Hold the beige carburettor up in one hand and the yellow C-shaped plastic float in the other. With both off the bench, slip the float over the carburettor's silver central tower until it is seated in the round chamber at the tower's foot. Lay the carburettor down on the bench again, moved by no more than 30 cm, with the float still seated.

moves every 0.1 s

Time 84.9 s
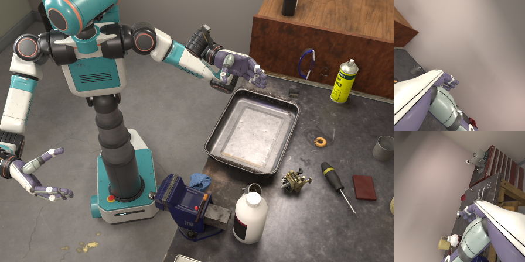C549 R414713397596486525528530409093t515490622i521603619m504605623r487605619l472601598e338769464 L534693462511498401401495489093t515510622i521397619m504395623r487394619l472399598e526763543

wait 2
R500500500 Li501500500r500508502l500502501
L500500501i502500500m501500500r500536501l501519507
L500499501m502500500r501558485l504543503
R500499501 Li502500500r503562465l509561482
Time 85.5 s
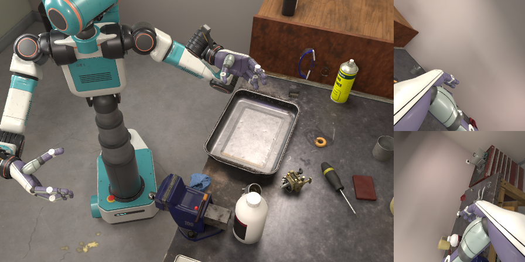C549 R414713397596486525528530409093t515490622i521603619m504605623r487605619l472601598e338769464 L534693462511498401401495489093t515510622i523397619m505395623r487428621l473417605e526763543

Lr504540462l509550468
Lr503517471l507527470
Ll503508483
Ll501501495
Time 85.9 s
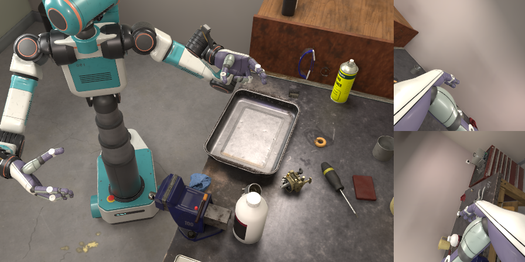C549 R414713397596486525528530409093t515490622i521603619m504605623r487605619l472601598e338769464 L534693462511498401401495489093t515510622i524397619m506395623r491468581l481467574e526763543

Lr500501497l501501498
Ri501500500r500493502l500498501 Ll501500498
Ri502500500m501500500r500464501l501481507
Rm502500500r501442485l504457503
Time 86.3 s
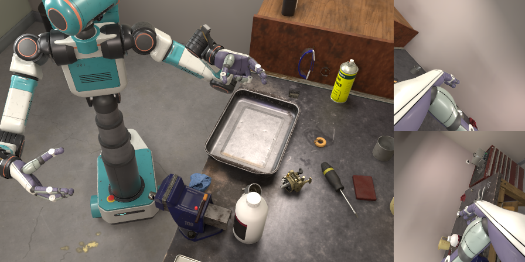C549 R414713397596486525528530409093t515490622i523603619m504605623r487585623l472591603e338769464 L534693462511498401401495489093t515510622i524397619m506395623r491469579l482468571e526763543

Rm502500500r503438464l509439482
Ri501500500r504460461l509451468
Rr503483471l507473470
Rr501497489l503492483
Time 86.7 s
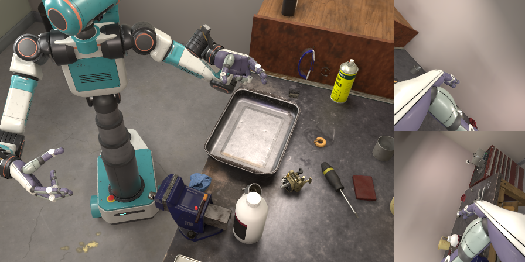C549 R414713397596486525528530409093t515490622i524603619m506605623r491532582l481534575e338769464 L534693462511498401401495489093t515510622i524397619m506395623r491469579l482467570e526763543

Rr500499495
Rr500499497 L500498501502502498500t500496500i500503501m500504500
Rl501500498 L501495501505504496500t500493500i500506502m500507500
Rl501500499 L504494501507506494500t500490500i500509503m500510500
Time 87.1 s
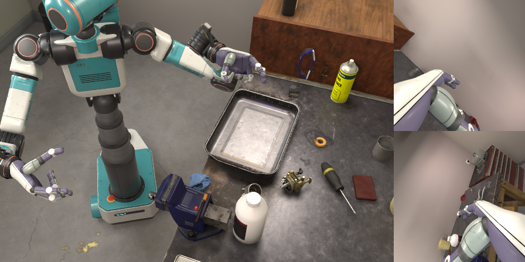C549 R414713397596486525528530409093t515490622i524603619m506605623r491532579l482532571e338769464 L534692462507503400400500493089t515505622i524401620m506400623r491469579l482467570e527762544

L506496502509508492500t500489500i500508502m500511500
L510500503511509491500t500489500i500509502m500511500
L513503504511509491500t500490500i500509501m500505500
L517508505511510490500t500497500m500505500
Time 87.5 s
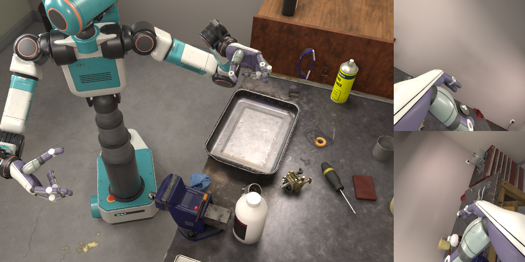C549 R414713397596486525528530409093t515490622i524603619m506605623r491532579l482532571e338769464 L538693463495519402401513508066t515492622i524412623m506411623r491469579l482467570e528761549

L519513506512510490500t500499500m500504500
L521516507511510490500t499500500
R499499501 L524519508511510490500t500498500
R500500500 L527524508512509490500t500499500i500502501m500502500r500500499
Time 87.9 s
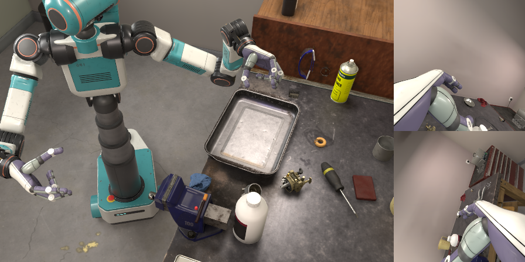C549 R413713397596486525528530409093t515490622i524603619m506605623r491532579l482532571e337769464 L548702466484537409407525526062t515491622i524414623m506414623r491469579l482467570e526764554

L528527509512509490500t500499500i500501500m501500500
L529529509511510490500
R500499500 L530531508512510490500
L531533508512509490500
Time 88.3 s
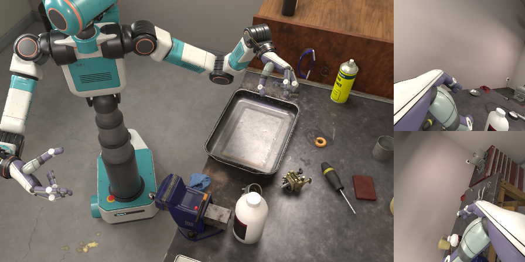C549 R414713397596486525528530409093t515490622i524603619m506605623r491532579l482532571e338769464 L561716470478555420416532545061t515491622i524415623m507415623r491469578l482467570e525766559

L532534509512509490500
L532536508512510490500
L532536508512510489500
L532537509511509489500
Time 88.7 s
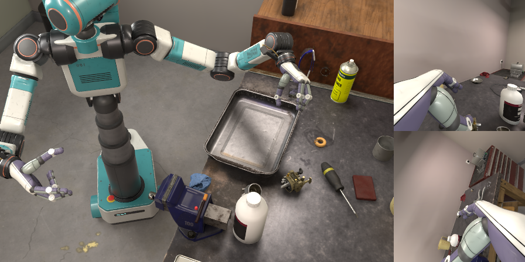C549 R414713397596486525528530409093t515490622i524603619m506605623r491532579l482532571e337769464 L575732475477572434429534562061t515491622i524415623m507415623r491469578l482467570e526764561

L532537509511509490500
L532537508512510490500
R500500500 L531536508512510489500
L530536508512509489500
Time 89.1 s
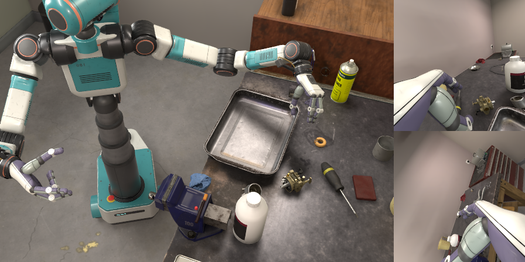C549 R414713397596486525528530409093t515490622i524603619m506605623r491532579l482532571e337769464 L589749479480585451445532577061t515491622i524415623m507415623r491469578l482467570e528758562

L529535508512509490500
L528533507512510490500
L526532507512510489500
R500499502 L524531508511509489500
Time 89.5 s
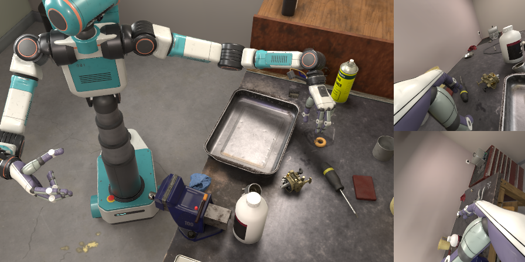C549 R414713397596486525528530409093t515490622i524603619m506605623r491532579l482532571e337769464 L601765483488594470462524589061t515491622i524415623m507415623r491469578l482467570e533749558

R500498502 L522529507511509490500
L520527504512509490500
R499501498 L517524502512510489500
L513521502512510490500
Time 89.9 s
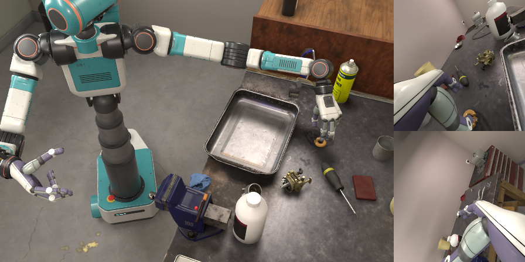C549 R414713397596486525528530409093t515490622i524603619m506605623r491532579l482532571e338769464 L610776485499599488478512597061t515491622i524415623m507415623r491469578l482467570e535741550

R499499501 L510518502511509490500
L507515501509508491500
R500499501 L505512502507506493500
L503507502505504496500
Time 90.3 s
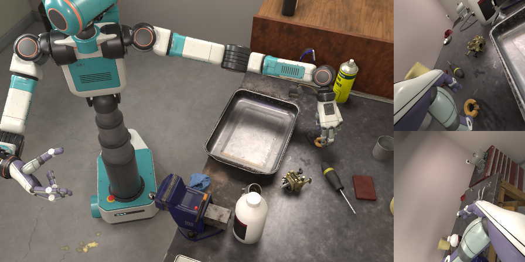C549 R414713397596486525528530409093t515490622i524603619m506605623r491532579l482532571e337769464 L613783486510600500490501599061t515491622i524415623m507415623r491469578l482467570e535738542

L501503500
hold
hold
L500500501i500498500
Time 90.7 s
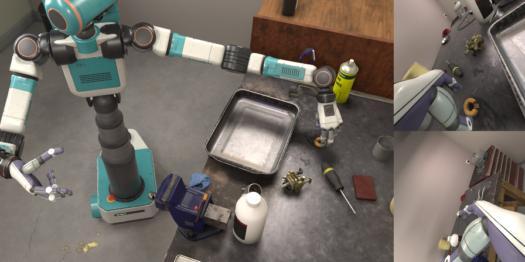C549 R414713397596486525528530409093t515490622i524603619m506605623r491532579l482532571e337769464 L613783486510599501491500600061t515491622i524415623m507415623r491469578l482467570e535738540

L500507502t500496500m500504500
L501514502t500495500i500500499m500505500
L501516501i500501500m500505500
L501514501t500497500i500502500m500505500
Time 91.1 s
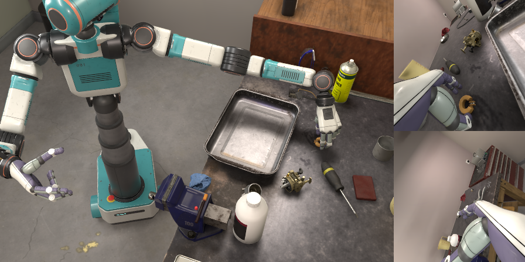C549 R414713397596486525528530409093t515490622i524603619m506605623r491532579l482532571e337769464 L614789487510599501491500600054t515486622i524415623m507419623r491469578l482467570e535739539

L500511501i500505500m500505500
L500508501i500503500m500505500
L500504501t500498500i500503500m500505500
Lt500498500i500503500m500505500
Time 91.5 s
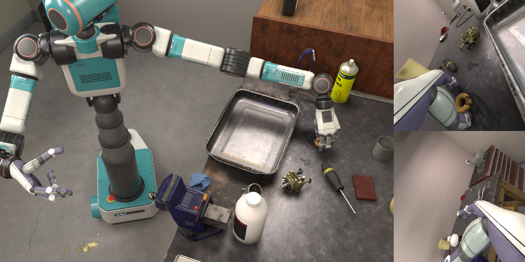C549 R414713397596486525528530409093t515490622i524603619m506605623r491532579l482532571e337769464 L614792487510599501491500600047t515484622i524418623m507426623r491469578l482467570e535739538

Lt500497500m500505500
Lm500505500
L500500500t500497500i500503500m500505500
Lt500502500i500504500m500501500
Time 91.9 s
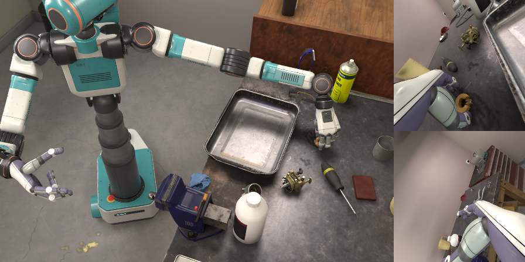C549 R414713397596486525528530409093t515490622i524603619m506605623r491532579l482532571e337769464 L614792487510599501491500600042t515483622i524422623m507430623r491469578l482467570e535739538

Li500504500
Li500506500
Li500507500
Li500507500
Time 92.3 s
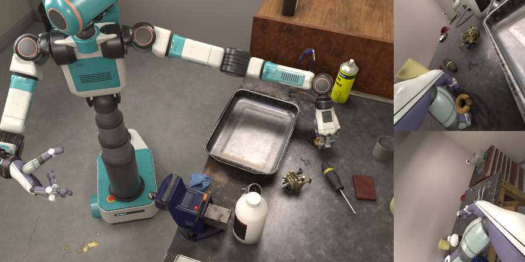C549 R414713397596486525528530409093t515490622i524603619m506605623r491532579l482532571e337769464 L614792487510599501491500600040t515485622i524429623m507430623r491469578l482467570e535739537

Li500507500
Li500507500
Li500507500
Lt500494499i499503499m500503499
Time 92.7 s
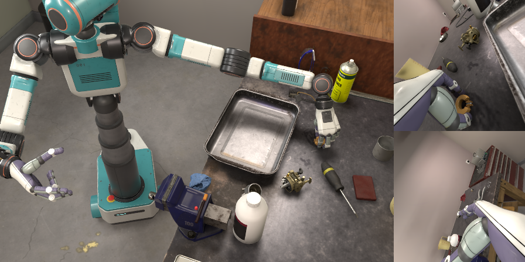C549 R414713397596486525528530409093t515490622i524603619m506605623r491532579l482532571e337769464 L614792487510599501491500600038t515486622i524436623m507430623r491469578l482467570e535739537

Lt501487498i499504499m499505498r500501497l501501498
Lr500501496l502501496
Lt501488498i499506499m500504499r500501496
Lt501487498i499507499m500505499r500501496l502500496
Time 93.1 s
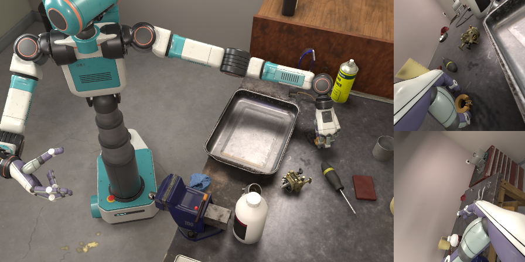C549 R414713397596486525528530409093t515490622i524603619m506605623r491532579l482532571e337769464 L614792487510599501491500600035t515483622i524434623m506431622r491470575l483469566e535739537

Lt501486497i499509498m500506498r500501496l501501496
L499498500r500501496l501501496
L495492498i499508498r500501496l501501496
L489486495r500501496l501500496
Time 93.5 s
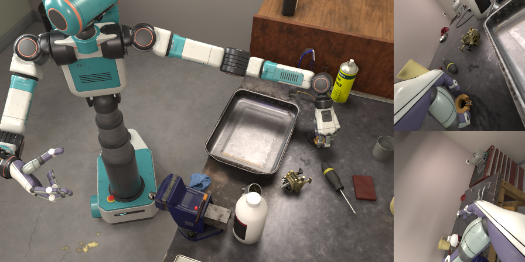C549 R414713397596486525528530409093t515490622i524603619m506605623r491532579l482532571e337769464 L613790486510599501490500600035t515483622i524435623m506432622r492471571l483470561e535741540

L482481491r500501496
L476477488r500501496l500500497e501501533
L468475484500501500500t502484497i499509498m500506498r500500496
L462475481500502500500t502482497m500507498r500500496l500499498
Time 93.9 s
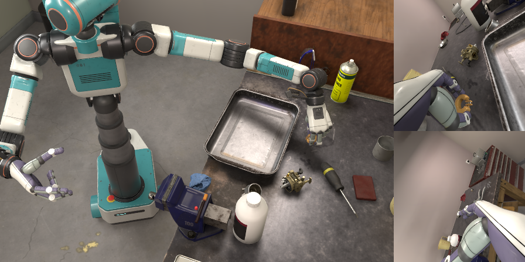C549 R414713398596486525528530409093t515490622i524603619m506605623r491532579l482532571e337769464 L601780480511599501491500600035t515483622i524435623m506432622r492472567l483470558e535742554

L459476479500502501500t502480496i498510498m500508498
L458477479499502501500r500500497
L457478479499502500500i498511498m499509497
L456480479500502500500t502481496
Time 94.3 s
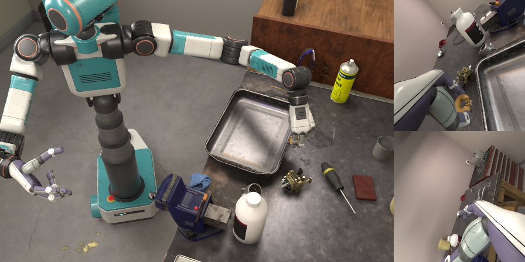C549 R413713398596486525528530409093t515490622i524603619m506605623r491532579l482532571e337769464 L582770470511599501494500600034t515483622i524434623m506432623r492472564l483469556e535742559

R500500500 L456482477500502501500
L456483478500502501500
L456483479
R500499501 L456484478499502500500
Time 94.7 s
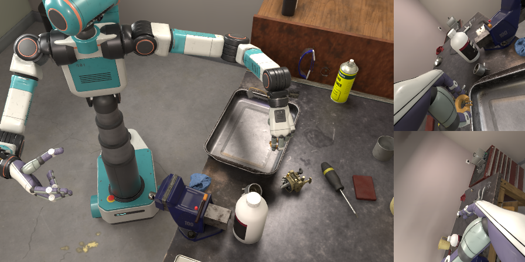C549 R414713397596486525528530409093t515490622i524603619m506605623r491532579l482532571e337769464 L563763461511599501496500600034t515483622i524435623m506432622r492472564l483469556e535739559

L461487479
L466490482500501501500
L467491483500501501500e502488491
L463490481499502501500e499512480
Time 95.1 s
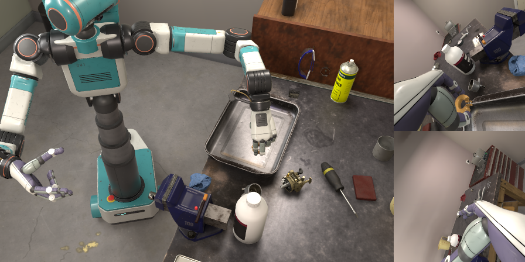C549 R414713397596486525528530409093t515490622i524603619m506605623r491532579l482532571e337769464 L547759453511599501498500600034t515483622i524435623m506432622r492472564l483469556e537731556

L458489478t502485497i499507498m500506498r500500498
L455489476500502500500t501486497m500505498
L454488476500502500500t501485497m500506498
L454490476t501486497m500505498
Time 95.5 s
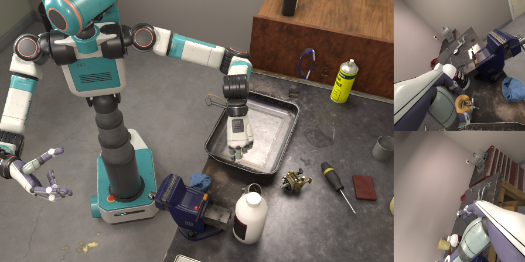C549 R414713397596486525528530409093t515490622i524603619m506605623r491532579l482532571e337769464 L527754442511599500501500600034t515484622i524435623m506432622r492472564l483469556e535742541

L454491476500502500500
L453492476e488508460
L453493476499502500500t502485497e487505462
L454495477499502500500
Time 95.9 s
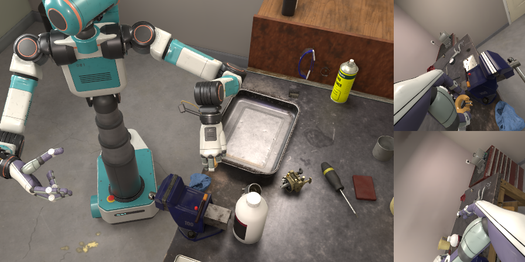C549 R414713397596486525528530409093t515490622i524603619m506605623r491532579l482532571e337769464 L507751431511599499504500600035t515484622i524435623m506432622r492472564l483469556e529746523

L454496477500502501500
L455498477500502501500
L458500478500502500500
L463502482
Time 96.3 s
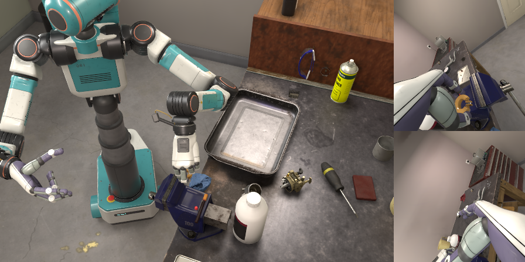C549 R414713397596486525528530409093t515490622i524603619m506605623r491532579l482532571e337769464 L488751421510599500506499600035t515484622i524435623m506432622r492472564l483469556e520748506

L469502487499501500500
L477503489
R500500499 L483505491
R499500499 L490503494
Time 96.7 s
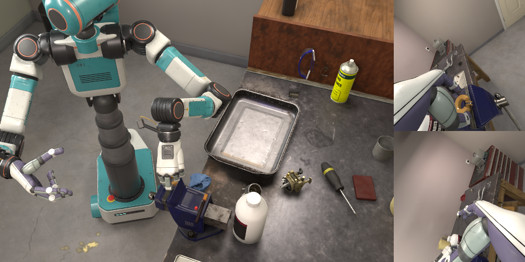C549 R414713397596486525528530409093t515490622i524603619m506605623r491532579l482532571e337769464 L478753417511599499507500600035t515484622i524435623m506432622r492472564l483469556e514749499

hold
hold
hold
R501499501
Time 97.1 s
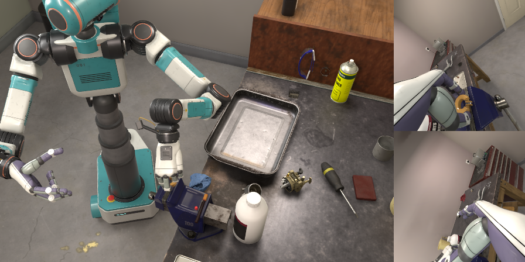C549 R414713397596486525528530409093t515490622i524603619m506605623r491532579l482532571e337769464 L478753416510599499507500600035t515484622i524435623m506432622r492472564l483469556e514750498

hold
L501502501500500502500
L501506500499500504500
R500500500 L501508500499500504500
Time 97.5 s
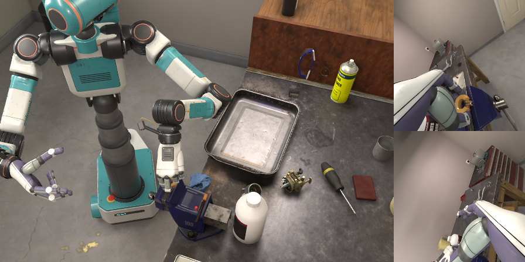C549 R414713397596486525528530409093t515490622i524603619m506605623r491532579l482532571e337769464 L478754416507600498507501600035t515484622i524435623m506432622r492472564l483469556e514751500

L500507501
L499506501
L499505500
L500503500
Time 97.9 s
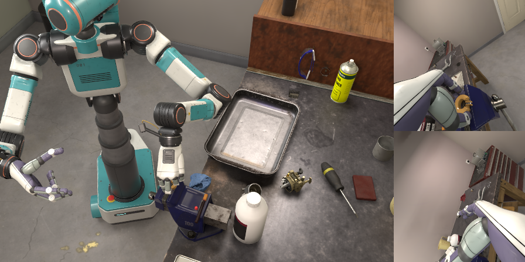C549 R414713397596486525528530409093t515490622i524603619m506605623r491532579l482532571e337769464 L478757416506600498507502600035t515484622i524435623m506432622r492472564l483469556e514753501

hold
hold
R501500501499500502500t500502500i500499500m500498500 Lt501489498i499505499m500504499r500500499
R503501502499500505500t500505500i500496501m500495500 Lt500496500i500502500m500501500
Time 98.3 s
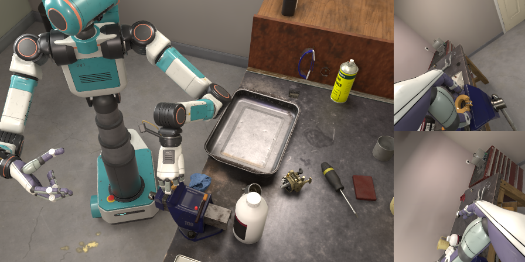C549 R414713397596488525527530409093t515491622i524603619m506604623r491532579l482532571e337769464 L478757417506600498507501600035t515484622i524435623m506432622r492472564l483469556e514753501

R506501503498500508500t500509500i500493502m500492500 Lt500501500i500499500m500499500r499500500
R508502503497500510500t500510500i500491503m500490500 Lr499500500
R511503503497501511500t500511500i500492503m500489500 L500498500i500499500m500499500r500500499
R513504504497501512500t500511500i500491502m500488500 L500496501t500501500i500499500m500499500r501500500
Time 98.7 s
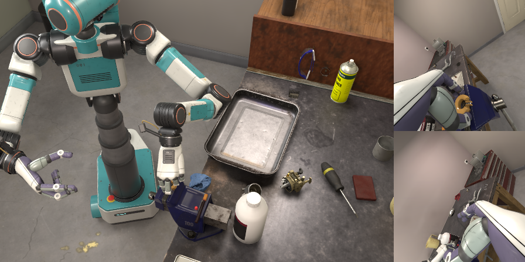C549 R418715399597504524522530407075t515503622i524593622m506592623r491532579l482532571e336765462 L478757416506600498507501600038t515485622i524434623m506431622r492472564l483469556e514753501

R515504506496500514500t500504500i500492501m500495500 L500490501t500503500i500497500m500496500l500500501
R517505507496500515500t500502500i500496501m500495500 L501484501t500506500i500488500m500492500r500500503l500501504
R520506507496501515500i500497500 L503475502t500507499i499486499m500489500r499499506l500501507
R521507507496501514500t500502500 L507466504t500508500i499484499m500487500l500500506
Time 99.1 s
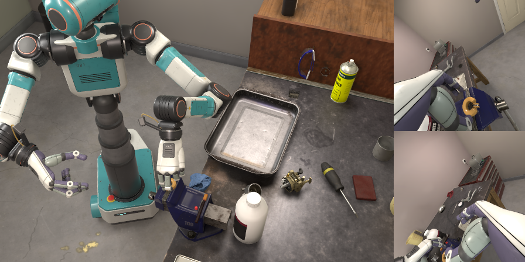C549 R426719401594527523515528405064t515507622i524586623m506586623r491532579l482532571e337758458 L479748417506600498507502600055t515492622i524422623m507421623r492471569l483470561e514749499

R522507508496500514500t500503500e513488492 L519463505t500509500i500486499m500488500r499498509l500499508
R524508508497500514500t500506499i500497500m500496499r500499498l501500499 L531467507500499501500t500510500i500488499m500488500l500499506
R526508508497500514500t500501500i500499500m501500500r500500499l501500500 L542478511501497502500t500508500i500491499m500490500r499498506l500499505
R525508508496501515500i500501500m500501500 L548490512501495503500
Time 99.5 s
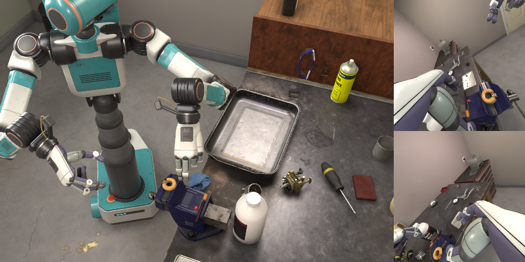C549 R436723404586547521509526404058t515511622i524584623m506584623r491531578l482532570e343752454 L494736421504600499504501600080t515502622i524408622m507407623r491469577l482468568e518742501

R525509508496501515500i500501500l500500501 L550502512501493503500t501500500l500499502
R526509509496500514500i500501500m500501500 L549508512502493503500i500499500l500499502
R525510509496500514500 L548512511502493503500t500497500l500499502
R525510509496501514500 L548514511501494503500
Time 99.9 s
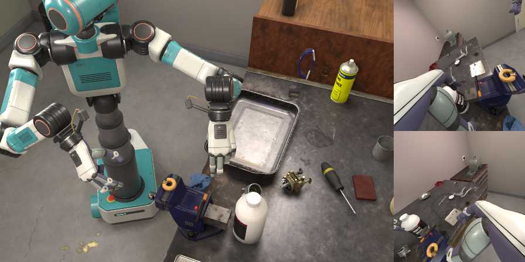C549 R447729408573566517503522402061t515509622i524586623m506586623r491532578l482532570e351745451 L515740425499600501494499600080t515501622i524406622m507406623r491468578l482468569e525742511

R526510509496501514500 L548516511501494503500t500498500
R527511509496500514500e522476495 L547518511501494503500l500500501
R526512508497500515500e523475496 L546519511501494502500
R524511508496501514500 L546519511501494502500
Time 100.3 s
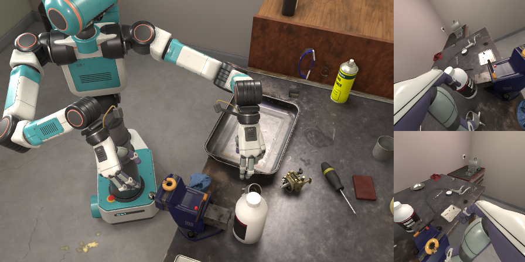C549 R458734411557581512498516401061t515509622i524586623m506586623r491532578l482532570e361735449 L536748430494600503485497599079t515499622i524406622m507406623r491468578l482468570e529743521

R525511508496501514500 L546520511501494503500
R525511508496500514500e529478502 L546520511501494503500
R523511508496500514500e528475503 L546521511502494502500
R521511507496501514500e529479506 L545521511502494502500
